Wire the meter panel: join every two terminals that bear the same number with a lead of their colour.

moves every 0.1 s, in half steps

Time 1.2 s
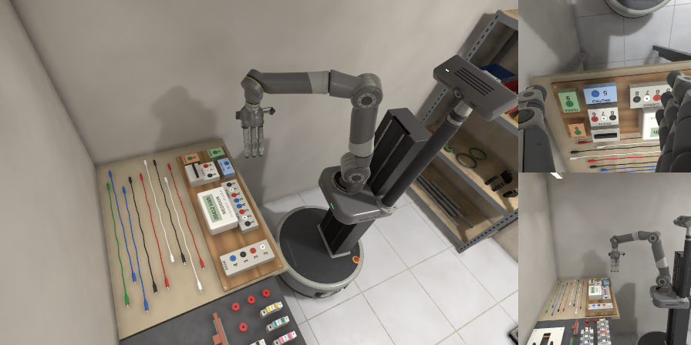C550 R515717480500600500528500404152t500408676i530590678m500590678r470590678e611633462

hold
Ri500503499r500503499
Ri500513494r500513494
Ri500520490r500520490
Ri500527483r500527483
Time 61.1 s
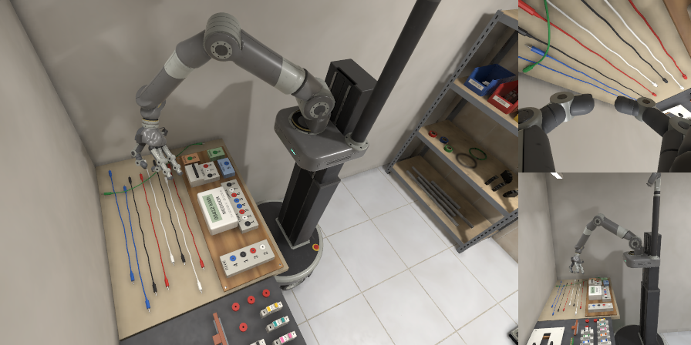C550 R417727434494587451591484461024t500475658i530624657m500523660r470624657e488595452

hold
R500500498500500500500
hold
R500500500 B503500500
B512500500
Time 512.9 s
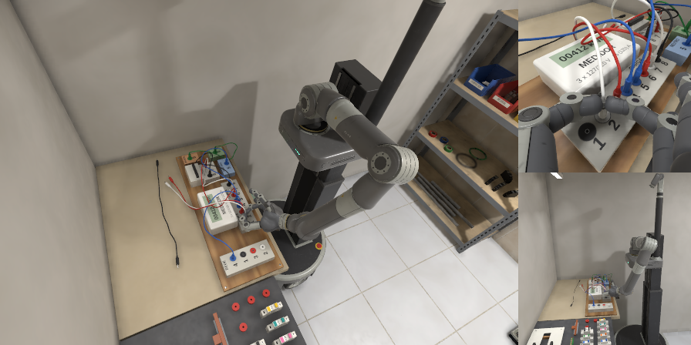C550 R516753406417541539543501590001t500486657i530598675m500510659r470602673e609633378

Ri500499500
Ri500497501r500498501
Rr500500499
hold
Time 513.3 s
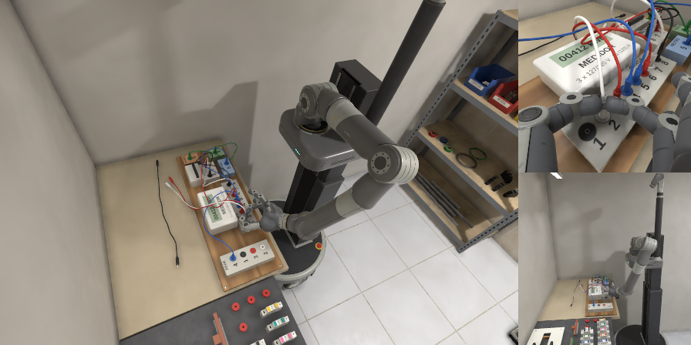C550 R516753406418541539543501590001t500486657i530595676m500510659r470599675e609633378

Rm500488494r500501500
R502506498t500504498i500508496m500494496r500506497
R502494500t500496500i500517491m500505499r500516490
R500492500t500490502i500522487m500512501r500515490
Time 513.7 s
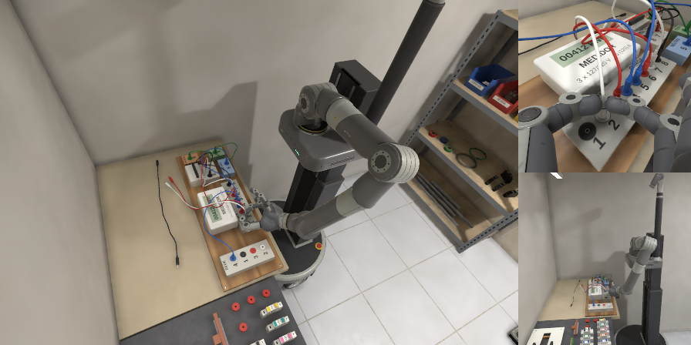C550 R516753406418542538543500590003t500485657i530603672m500511659r470607671e609632378

R500490500t500489502i500522484m500513501r500518486
R502476498t500492500i500514489m500509501
R505456495e508456513
R502436488t500499499m500501500e501436518
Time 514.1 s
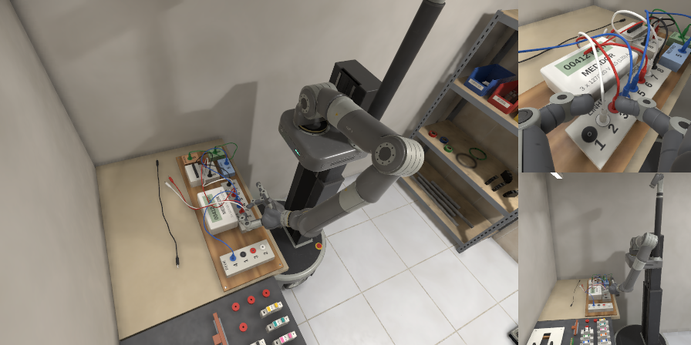C550 R516745405418542538542500591025t500475657i530624657m500523660r470624657e610626380

R495420481e492420523
R480412471498498498500e487412530
R464410462494496497500t500500501
R448420455485492494500
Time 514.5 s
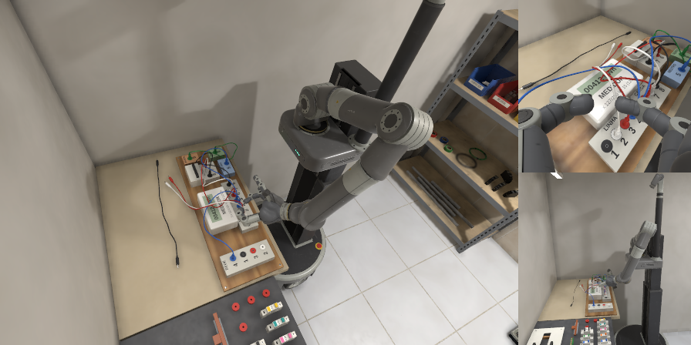C550 R511726398418546535540503592025t500475658i530625657m500523660r470625657e606607386

R435432451477488490500
R427446450472486487500
R423458449468488485500
R419468449464490482500e462460520
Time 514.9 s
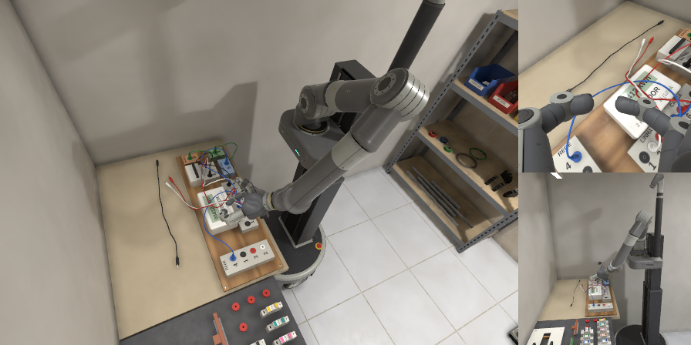C550 R494715386422561516534519592025t500475658i530625657m500523660r470625657e597590394

R421478451464492482500
R441486464472496485500
R459492475480498489500
R469494477481498491500
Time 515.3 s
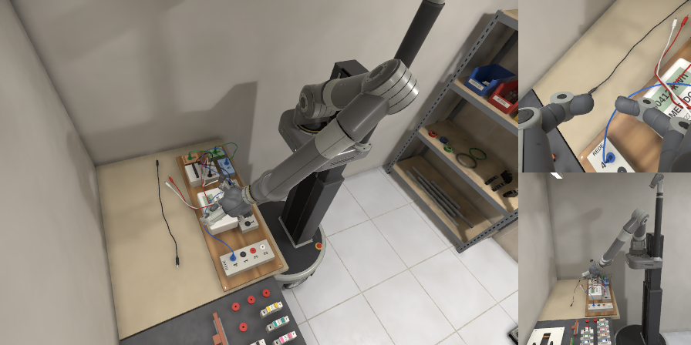C550 R482713378429570501534533588025t500475658i530625657m500523660r470625657e590586395

R471496481483500491500e493508491
R472498483485500490500e446476510
R468500483484500487500e404452531
R465498480480502487500e392450541
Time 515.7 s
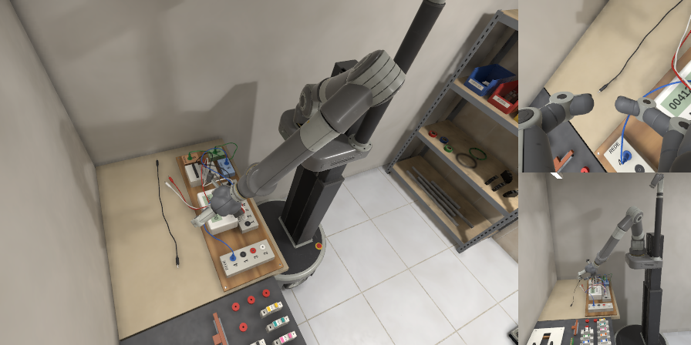C550 R476713374435576492538541583025t500475658i530625657m500523660r470625657e580583397

R467496480480504487500e395458546
R469498479482502485500e401466547
R467500478480502485500e408474546
R466502482479506482500e411482547
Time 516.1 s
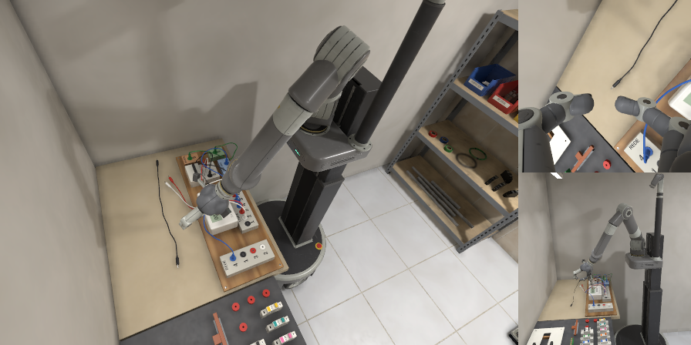C550 R469713370443580483546548575025t500475658i530625657m500523660r470625657e559576406

R469502481479508480500e413488547
R469504481481508479500
R467506480479508478500
R463510480476512474500
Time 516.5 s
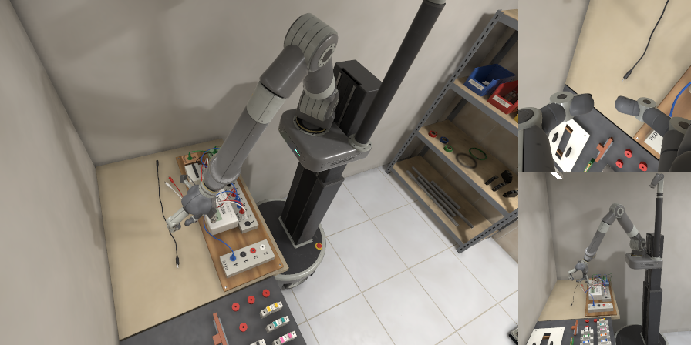C550 R462715365455585474559551563025t500475658i530625657m500523660r470625657e542575415

R455514477472518463500
R453520474470522457500e419532523
R456528473469528451500
R462536474471534443500
